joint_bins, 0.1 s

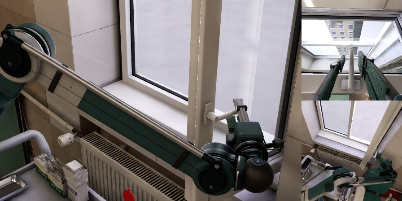R joints 58 39 119 -90 -103 0, 754 -586 1453, 71 71 -1, -1 0 -100, 49. Torso joints 316. Camera -235 -1253 2148, 60 64 -49, 72 -69 -1

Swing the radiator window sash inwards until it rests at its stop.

129 128 128 129 128 128 139 128
